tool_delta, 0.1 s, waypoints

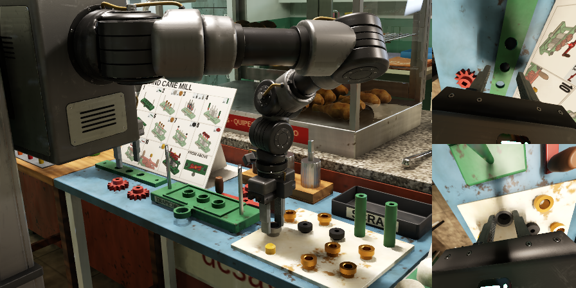R 102 522 1055, 0 100 0, 70 0 71, 37. L -297 510 1510, 0 100 0, 68 0 74, 57. Base. Camera 557, -1 30 95, 100 5 0

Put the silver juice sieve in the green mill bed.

R508497458500500500490 L499500499 B500500500
